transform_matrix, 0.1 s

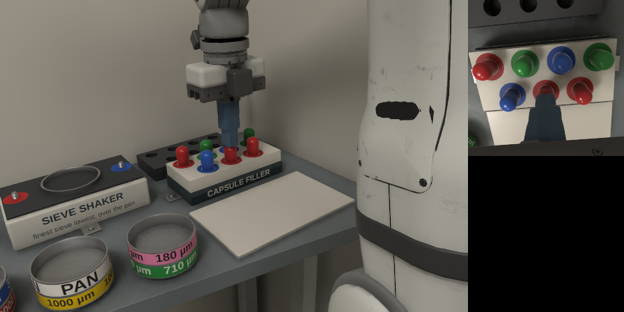R 454 -83 81, 1 0 -100, 3 -100 0, 0. Camera -38 210 305, 78 -47 -41, -54 -84 -5
matrix: 1.000 0.028 0.006 0.454 0.028 -1.000 0.000 -0.083 0.006 0.000 -1.000 0.081; gripper: 0.000

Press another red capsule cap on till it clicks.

matrix: 1.000 0.029 -0.004 0.453 0.029 -1.000 0.002 -0.083 -0.003 -0.002 -1.000 0.085
